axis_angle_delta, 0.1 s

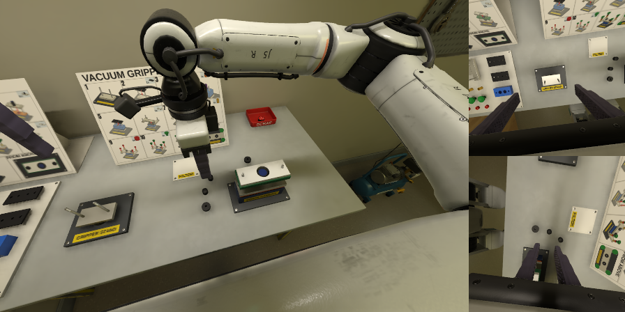R 382 -1 965, -1 -1 -100, 100 -1 -1, 34. L 401 331 1083, 0 0 -100, 0 -100 0, 128. Base. Head -14 51. Camera 144 -18 1287, 61 -15 -78, -24 -97 0

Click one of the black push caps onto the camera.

right position: 0.4 1.6 -4.9; rotation: 0.77 -0.63 -0.10 0.7
left position: 0.0 0.0 0.0; rotation: -1.00 0.07 -0.04 0.1
base: 0.0 0.0 0.0
head: 0.0 -0.2
